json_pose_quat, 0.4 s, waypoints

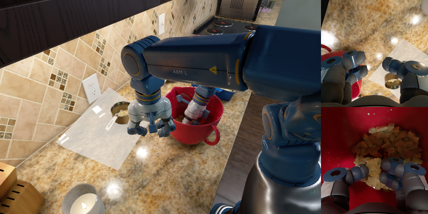R 52 458 954, -34 16 -93, 93 -10 -35, 18, tips 0 -21 108, 15 20 110, -15 20 110. L -150 495 1108, 3 -4 -100, -66 75 -5, 26, tips 0 25 108, 15 -24 110, -15 -23 109. Camera -435 306 1491, 65 37 -66, 50 -86 1
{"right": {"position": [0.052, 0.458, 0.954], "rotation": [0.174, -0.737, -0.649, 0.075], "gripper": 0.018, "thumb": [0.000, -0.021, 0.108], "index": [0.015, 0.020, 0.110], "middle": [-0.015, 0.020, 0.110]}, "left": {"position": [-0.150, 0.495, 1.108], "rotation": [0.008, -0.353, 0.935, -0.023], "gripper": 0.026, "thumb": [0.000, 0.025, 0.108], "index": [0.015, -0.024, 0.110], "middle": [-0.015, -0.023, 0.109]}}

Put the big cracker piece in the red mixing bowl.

{"right": {"position": [0.053, 0.458, 0.954], "gripper": 0.023, "thumb": [0.000, -0.025, 0.107], "index": [0.015, 0.023, 0.109], "middle": [-0.015, 0.023, 0.109]}, "left": {"thumb": [0.000, 0.025, 0.107], "index": [0.015, -0.024, 0.109]}}
